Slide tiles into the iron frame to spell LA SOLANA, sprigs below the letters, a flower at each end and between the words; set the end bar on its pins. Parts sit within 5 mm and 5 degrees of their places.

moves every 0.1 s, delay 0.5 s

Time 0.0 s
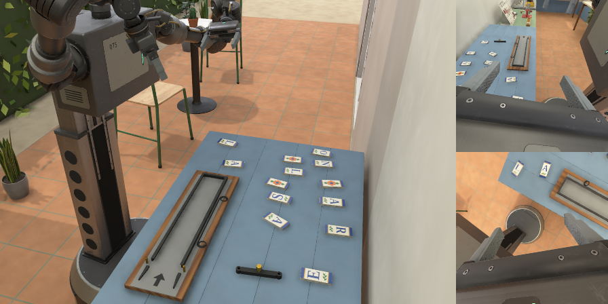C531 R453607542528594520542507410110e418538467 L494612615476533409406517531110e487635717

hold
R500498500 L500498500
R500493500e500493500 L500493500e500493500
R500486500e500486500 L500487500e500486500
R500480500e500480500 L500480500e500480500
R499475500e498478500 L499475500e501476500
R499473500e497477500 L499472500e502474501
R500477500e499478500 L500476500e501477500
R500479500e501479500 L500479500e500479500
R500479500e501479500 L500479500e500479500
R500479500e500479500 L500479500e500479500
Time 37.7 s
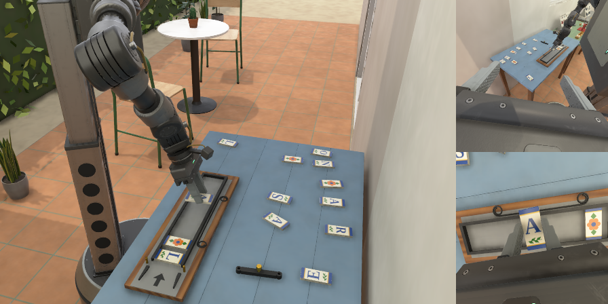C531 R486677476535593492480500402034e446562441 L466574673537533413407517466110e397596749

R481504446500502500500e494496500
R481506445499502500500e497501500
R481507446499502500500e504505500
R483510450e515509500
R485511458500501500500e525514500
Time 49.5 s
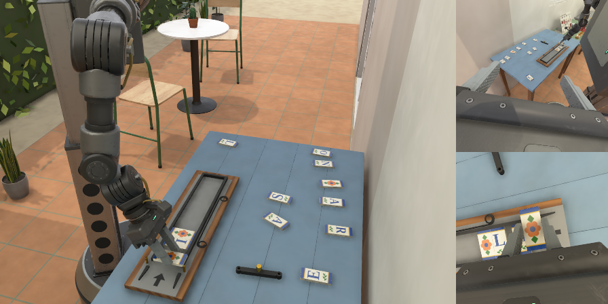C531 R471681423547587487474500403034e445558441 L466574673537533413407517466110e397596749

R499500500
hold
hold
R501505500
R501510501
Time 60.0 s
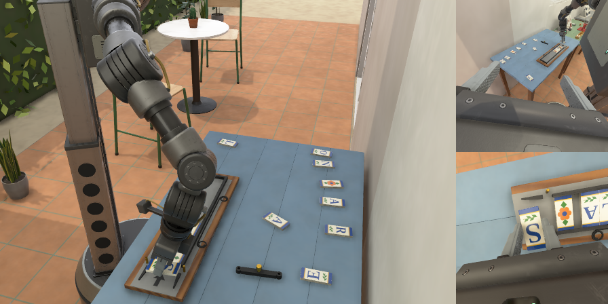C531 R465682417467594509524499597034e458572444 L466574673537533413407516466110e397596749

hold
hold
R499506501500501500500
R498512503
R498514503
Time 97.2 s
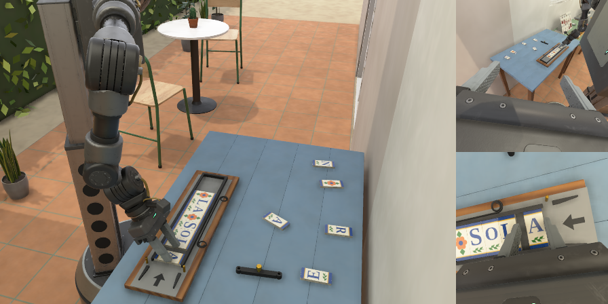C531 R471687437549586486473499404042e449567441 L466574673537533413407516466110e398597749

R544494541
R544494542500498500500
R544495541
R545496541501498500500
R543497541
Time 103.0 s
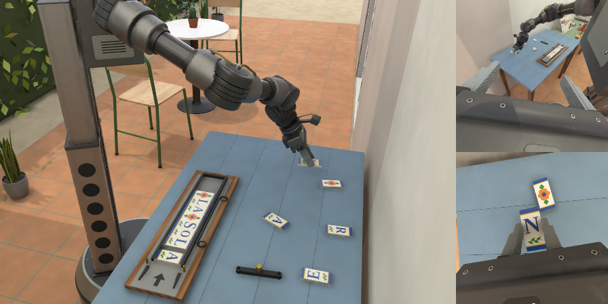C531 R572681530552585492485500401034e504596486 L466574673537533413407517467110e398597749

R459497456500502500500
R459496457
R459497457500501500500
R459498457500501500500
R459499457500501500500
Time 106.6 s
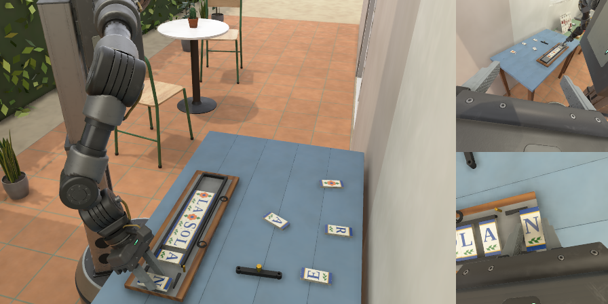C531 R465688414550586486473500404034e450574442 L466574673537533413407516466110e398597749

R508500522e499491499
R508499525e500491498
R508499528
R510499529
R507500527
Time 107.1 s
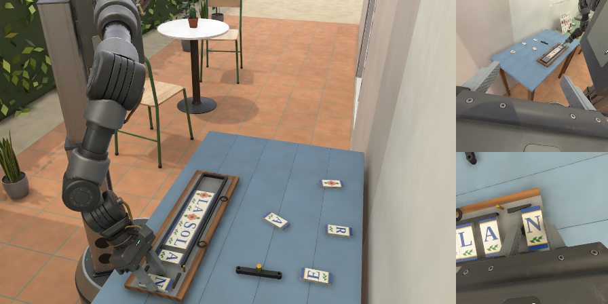C531 R465690416550586486472500404042e450575442 L466574673537533413407516467110e398597749

R506500522
R504500516
R502500508
hold
hold
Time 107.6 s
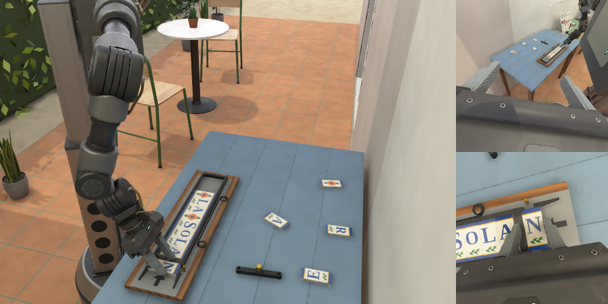C531 R469690429550585486472500404042e450571442 L466574673537533413407516466110e398597749

R500494501
R502487501
R510480506
R521477511500501500514
R534478518500504500500
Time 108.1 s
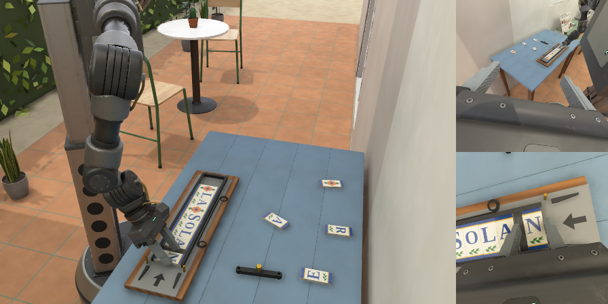C531 R471690436550586486472500404042e450570442 L466574673537533413407517466110e398597749

R542483523500508501500
R547488526501510501500
R548492526501510501500
R548494525501510501500
R547496525500511502500
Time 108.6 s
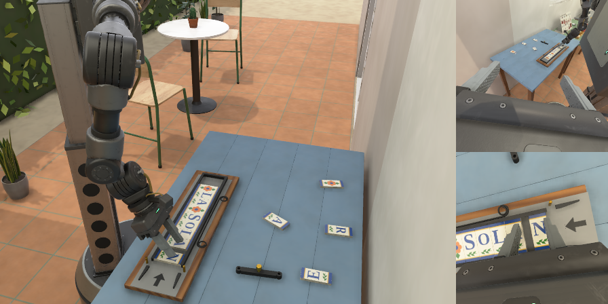C531 R474684438550585486472500404042e448563441 L466574673537533413407517466110e398597749

R547497526500511502500
R548498526500511501500
R548500526501511501500
R548502526501511502500
R547504525500511502500
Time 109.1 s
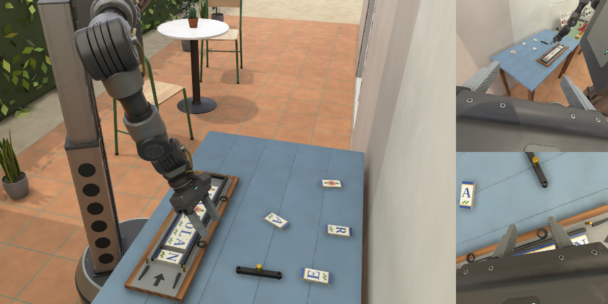C531 R497678450546586479457501410056e449559441 L466574673537533413407516466110e398597749

R546506525500510501500
R541509523500508501500
R535511520500506501500
R523512513
R513511508
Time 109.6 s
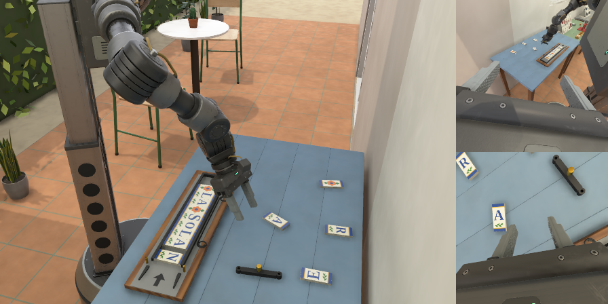C531 R521677464540587472441501419056e462573446 L466574673537533413407517466110e398597749

R505507503
R501503501
hold
hold
hold
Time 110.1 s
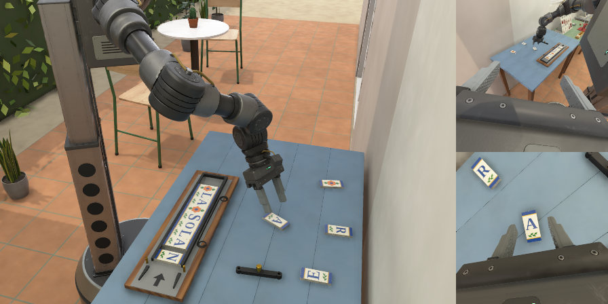C531 R540682474535588468431500427056e478588457 L466574674537533413407516466110e398597749

R500509499
R499518499
R499524499
R500524499500500500494e504509507
R500518499
R500511500
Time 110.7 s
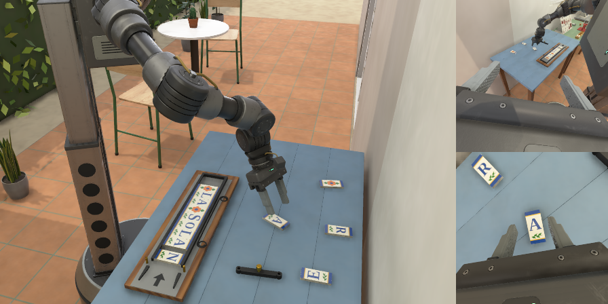C531 R541684475535588468431500427056e480589458 L466574673537533413407516466110e398597749

R499505501
hold
hold
R500500499499500500470
hold
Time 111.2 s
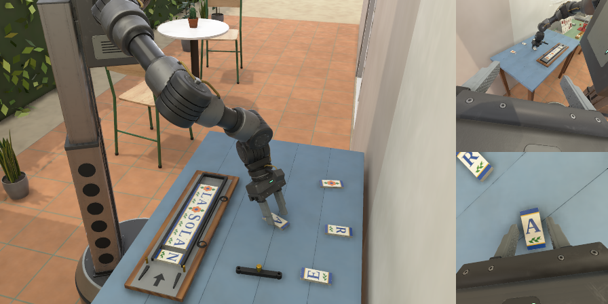C531 R541694474534588467431500427050e481593461 L466574673537533413407516466110e398597749

R500500500500500500500
hold
hold
hold
R500493500
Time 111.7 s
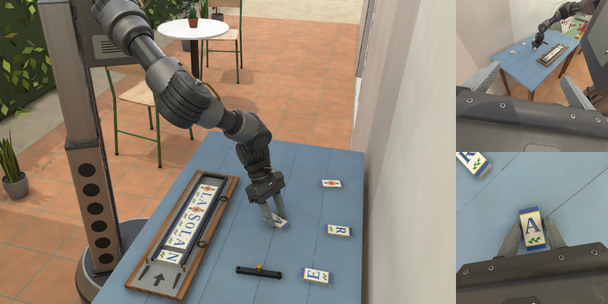C531 R541695475535588467431500427036e481594461 L466574673537533413407516466110e398597749

R498485499
R491476493
R481471485500498500500
R469472475500496500500
R460477469500494500500
R455483466500492500500
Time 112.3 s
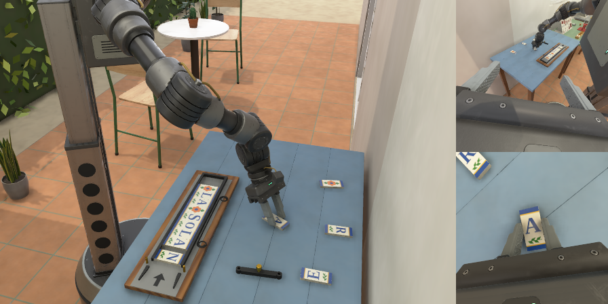C531 R541694475535588467431500427034e481594461 L466574673537533413407516466110e398597749

R455487465501491500500
R456491465501491500500
R455493465500490500500
R454494464500490500500
R453495463500490500500
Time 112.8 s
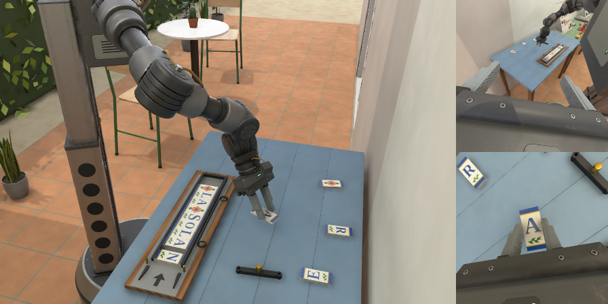C531 R530682466536588468435500424034e470581450 L466574673537533413407516467110e398597749

R453497463500491500500
R453499463500491499500e484481498
R455501464500491499500
R455502464500491499500
R454505464500491500500
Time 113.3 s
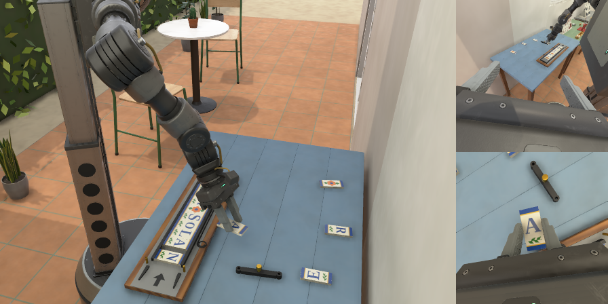C531 R508677448540588475448500415034e452562442 L466574673537533413407516467110e398597749

R455508464500491500500
R459511468500493500500
R464513472500495500500
R476515481
R487514490
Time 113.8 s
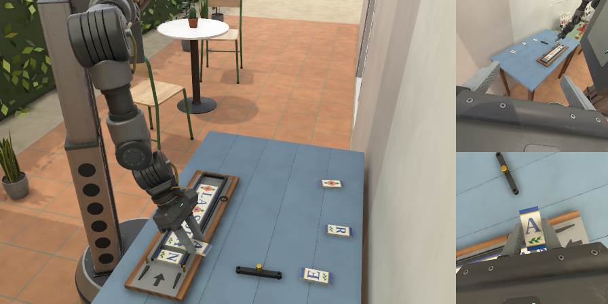C531 R484677429544588482462500407034e446553441 L466574673537533413407516466110e397597749

R495509496
hold
hold
hold
hold
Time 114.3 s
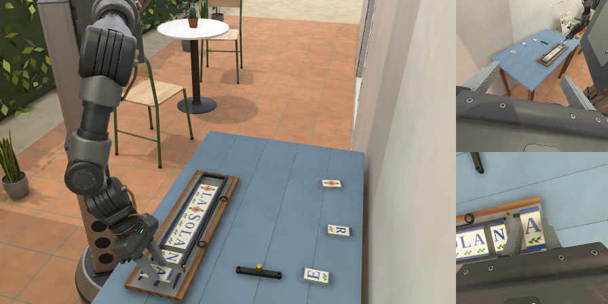C531 R466682414546588487473500404034e448564441 L466574673537533413407517467110e397597749

R500500500
R500501500
R500506500
R500511501500499500500
R500513501
R500511502
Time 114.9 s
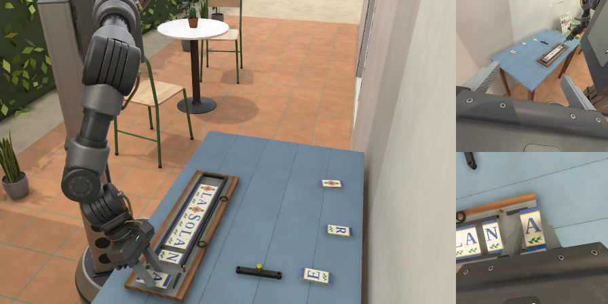C531 R464685413546588487472500404034e449567441 L466574673537533413407517466110e397597749

R501507502
R501505505500500500510
R502502508500500500508
R503500513
R506500517
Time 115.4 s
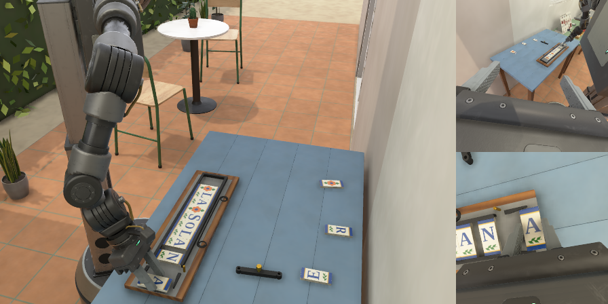C531 R464689414546588487473500404034e449571442 L466574673537533413407516466110e397597749

R507499522
R507499526
R508499528
R508500528
R508500527
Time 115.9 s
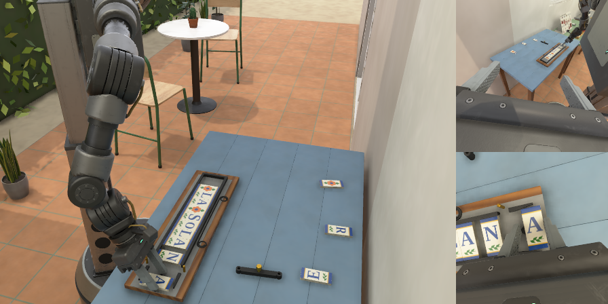C531 R465690417546588487473500404042e450572442 L466574673537533413407517466110e397597749

R507500522
R505500515
R502500508
hold
hold
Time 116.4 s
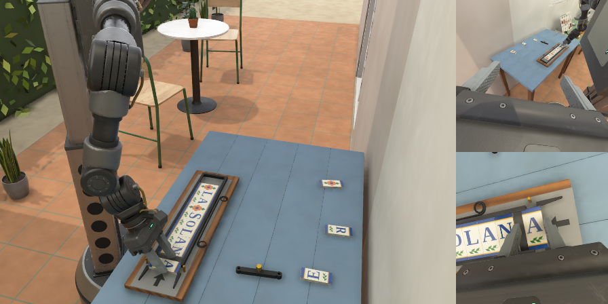C531 R469690430546588487473500404042e450568442 L466574673537533413407517466110e397597749

hold
R500493500
R502486502
R512481509
R524481517500500500514
R537483525500499499500
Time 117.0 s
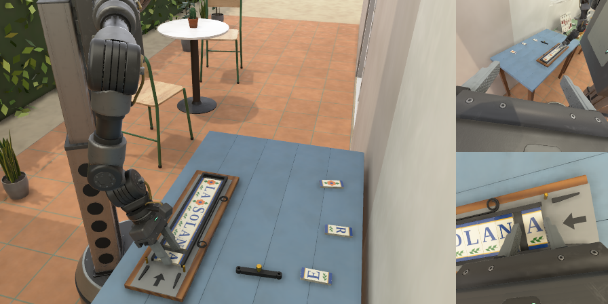C531 R471690436546588487473500404042e450568442 L466574673537533413407517466110e397597749

R544486530
R548490532500498500500
R548492533500497500500
R547493533500497499500
R547494533500497499500
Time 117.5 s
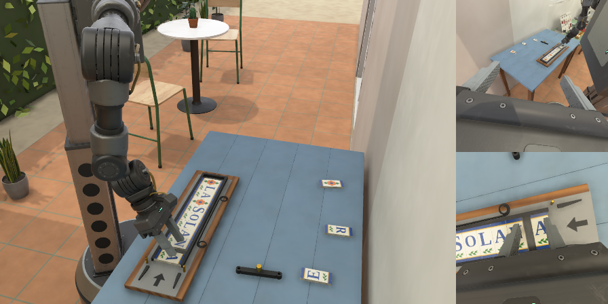C531 R475684439546588487473500404042e448561441 L466574673537533413407517466110e397597749

R548496533500497500500
R549496533500497500500
R548497533500497499500
R547497533500497499500
R548498533500497499500
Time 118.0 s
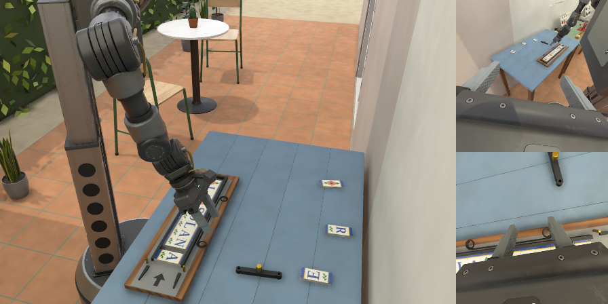C531 R498679455548587488477500403056e449559441 L466574673537533413407516466110e397597749

R548498533
R548499533500498500500
R548499534500497500500
R548500533500497499500
R548500533500497499500
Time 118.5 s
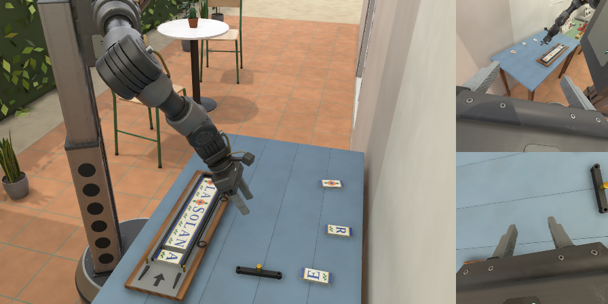C531 R522677472549587491482500402056e458570444 L466574673537533413407516466110e397597749

R548500534499497499500
R547501533499497499500
R548502533500497499500e537516533
R548503533e537513536
R547504533500498499500
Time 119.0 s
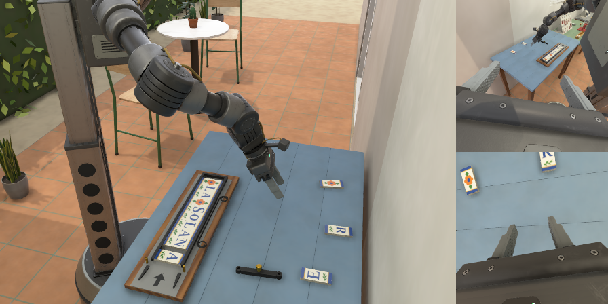C531 R545677489550586494486501401056e473583453 L466574673537533413407516466110e397597749

R546505533500498499500
R542507530500498499500
R537508526
R526509518
R515509510
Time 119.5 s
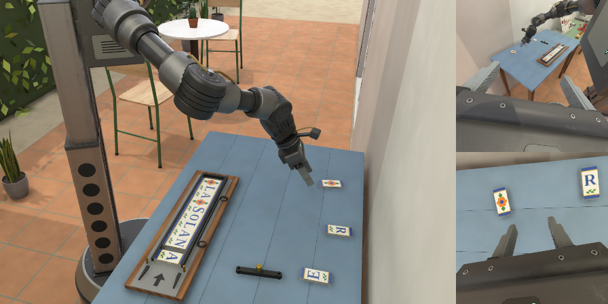C531 R570678506551586496491500400056e491592469 L466574673537533413407517466110e398597749

R506506503
hold
hold
R500500500
hold
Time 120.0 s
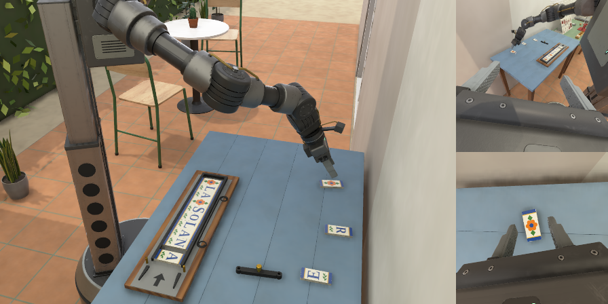C531 R589681520552585497494501400056e505598488 L466574674537533413407516466110e397597749

R500505500
R499514500499499500500
R499522500499499501500
R499526501
R500523500500500500494
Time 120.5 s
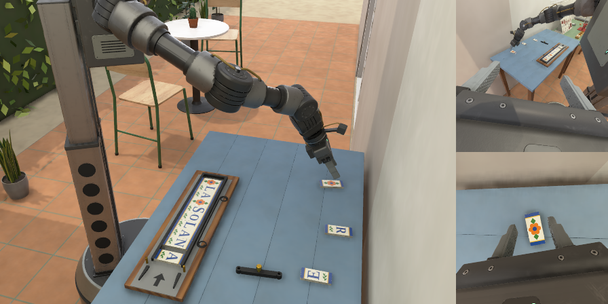C531 R591683521552585497494501400056e506599491 L466574673537533413407517466110e398597749

R500517500
R500509500
hold
hold
hold
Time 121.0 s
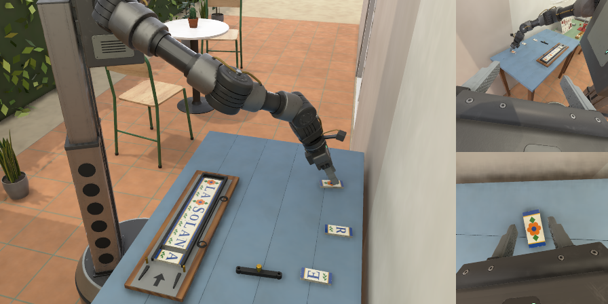C531 R591690521551586497494500400056e506602494 L466574673537533413407516466110e398597749

R500500500500500500470
hold
hold
hold
hold
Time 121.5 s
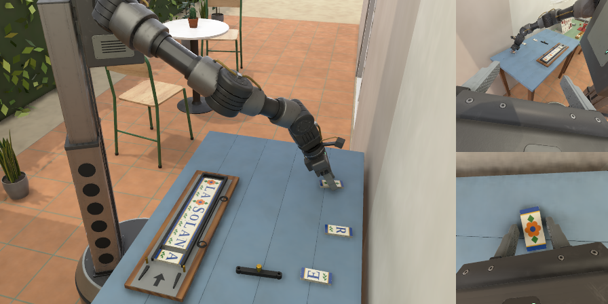C531 R591695521552585497494500400050e506605497 L466574673537533413407517466110e398597749

hold
R500493500
R498486498
R490478492
R480475483
R469477474
R461481467500501500500
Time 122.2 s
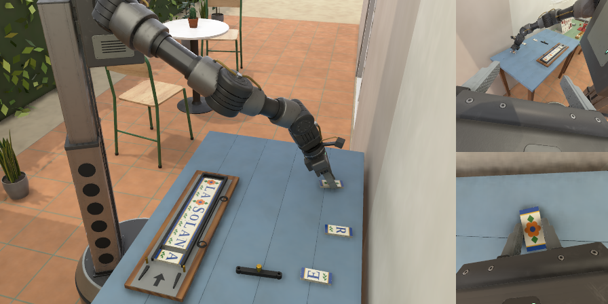C531 R590695521552586497495500400034e506605497 L466574673537533413407516466110e398597749

R457486464500502500500
R457489463
R456491463500502501500
R455492463501503501500
R455493464
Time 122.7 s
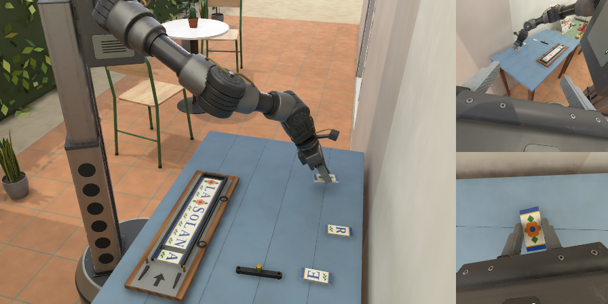C531 R582685513552585496494499400034e501599484 L466574674537533413407516467110e398597749

R455495463500502500500
R456496463500502500500
R456496463500503500500
R456496463500503500500
R456497463500503500500
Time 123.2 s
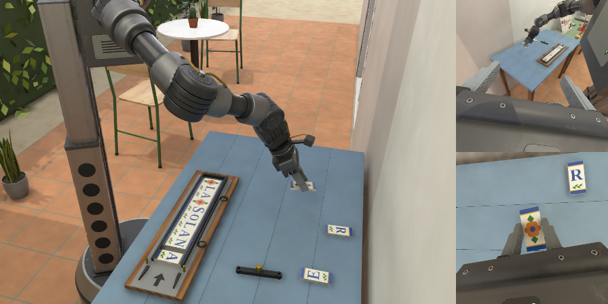C531 R560679495552586495490500400034e484591462 L466574673537533413407516467110e398597749

R456498464
R455498463500502500500
R456498463500502500500
R455499463500503500500
R455500463500503500500
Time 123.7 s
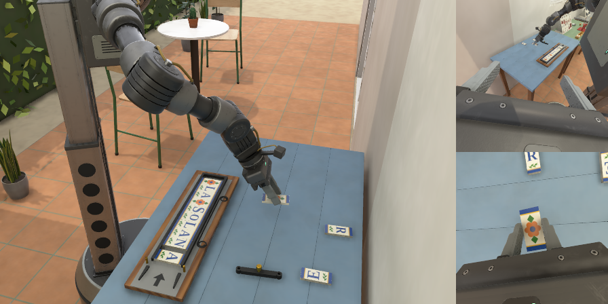C531 R538677476552585492486500401034e467579449 L466574673537533413407516467110e398597749

R456500464500502500500e483480496
R456501463500502500500e484483497
R456501463500503500500
R456502463500503500500
R456503463500502500500
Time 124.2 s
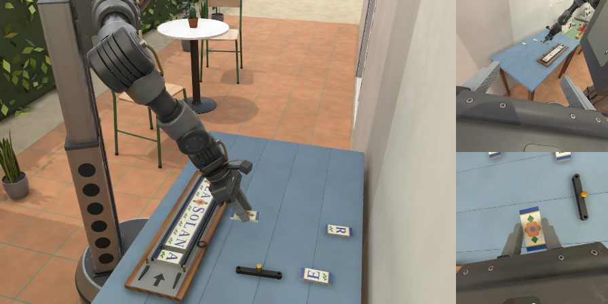C531 R516676458551585490481500402034e454564443 L466574673537533413407516467110e398597749

R456504463500502500500
R456504463500503500500
R455506463
R457508464499502500500
R461510468
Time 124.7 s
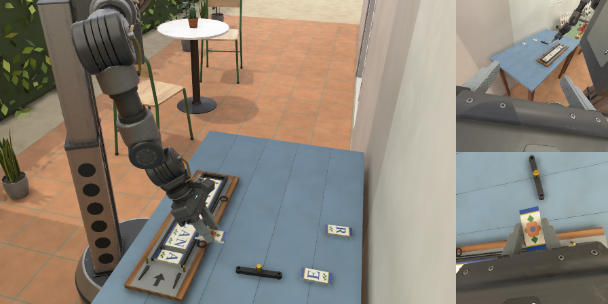C531 R494677439550586488477500403034e447556441 L466574673537533413407517467110e398597749

R466511472
R477512481
R487511489
R494507496500501500500
hold
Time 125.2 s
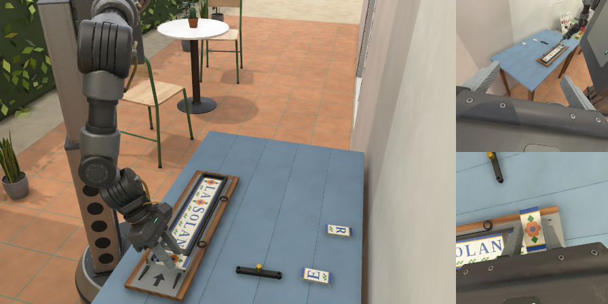C531 R473680420550586486474500403034e447559441 L466574673537533413407517466110e398597749

R500500500
hold
hold
hold
R500507500
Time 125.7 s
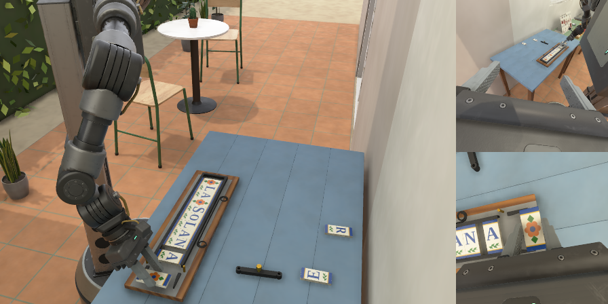C531 R464685413550586486473500404034e449570442 L466574673537533413407516466110e398597749

R501513501
R501515501
R500511501
R500507503
R501504505500500500510
R502502508500500500508
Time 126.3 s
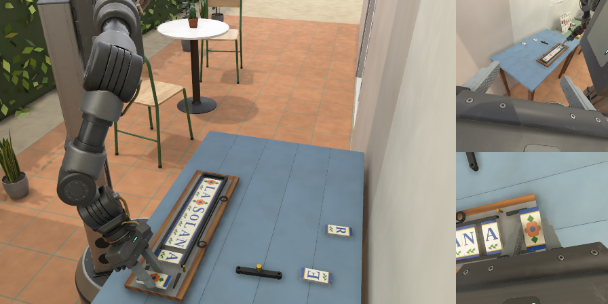C531 R464686413550586486473500404034e449570442 L466574673537533413407517466110e398597749

R503500512
R505499518
R507499522
R508499524
R508500525
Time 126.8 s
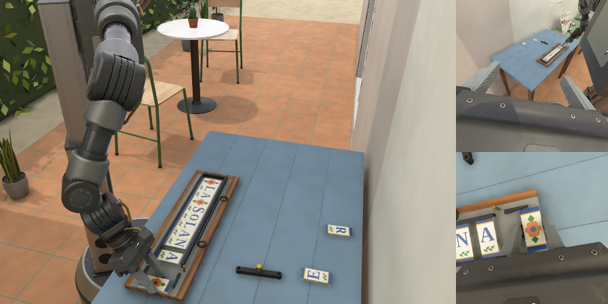C531 R465691415550586486473500404044e449576442 L466574673537533413407517466110e398597749

R506500522
R505500518
R503500510
hold
hold
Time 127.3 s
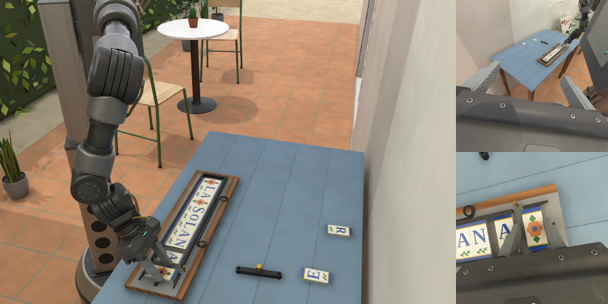C531 R468690424550586486473499404042e450572442 L466574673537533413407516466110e398597749

R500494501
R500488500
R498487494
R495491486500500500486
R492496473
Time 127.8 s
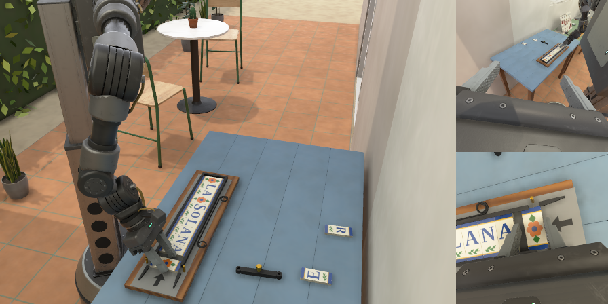C531 R469691430550586485473499404042e450571442 L466574673537533413407517466110e398597749

R490501465
R492508472
R496512485
R499510499
R501505505
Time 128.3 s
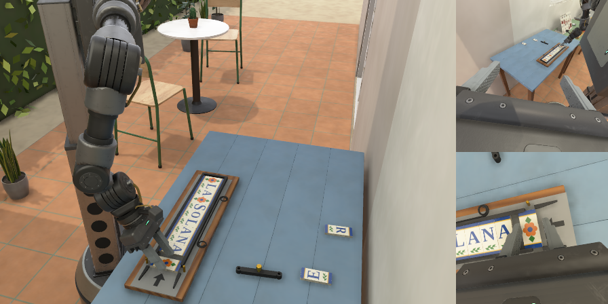C531 R468686427550586486473499404031e449567441 L466574674537533413407516466110e398597749

R503502513
R505501517
R505500515
R503500511
R502500506
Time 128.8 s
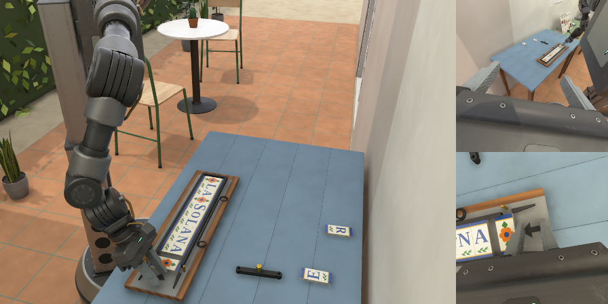C531 R466690418550586486473500404028e449573442 L466574673537533413407516466110e398597749

hold
hold
hold
hold
hold
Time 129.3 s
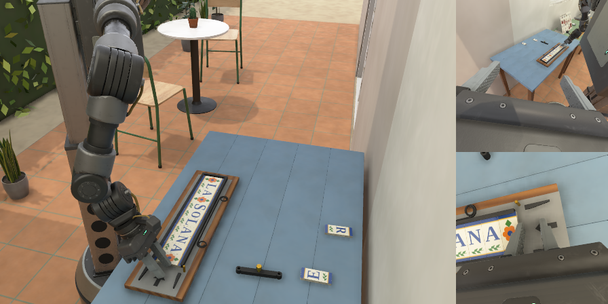C531 R467690424550586485473499404028e450572442 L466574673537533413407516466110e398597749

R501499501
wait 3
R500494498
R501487497
R510480498
R523478500501499500506
R538479501
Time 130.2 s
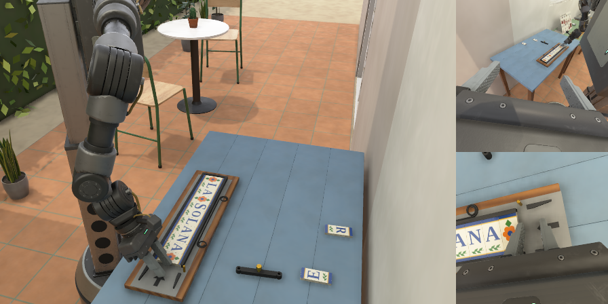C531 R468690425550586486473499404028e450571442 L466574673537533413407517467110e398597749

R547482502500498500500
R552487503500497501500
R554490502501496501500
R555492502501496501500
R554494502500497501500
